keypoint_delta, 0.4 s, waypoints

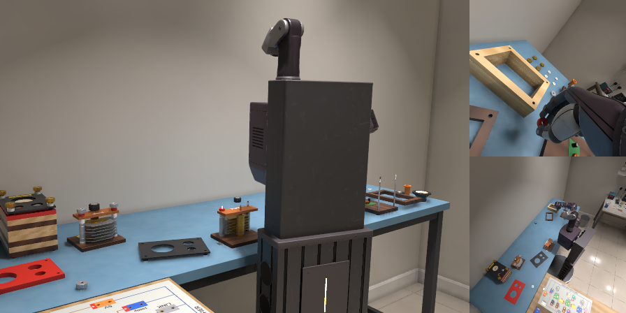R 426 357 1786, 0 100 0, 82 0 57, 11, tips 12 25 105, 20 49 105, 5 48 105, -8 33 49, -17 30 49. Base. Camera 455, 0 15 99, 100 -1 0

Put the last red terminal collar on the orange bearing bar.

R385493473518500499483500501t501510498i499495498m500496498r500500500l500501500 B500500500
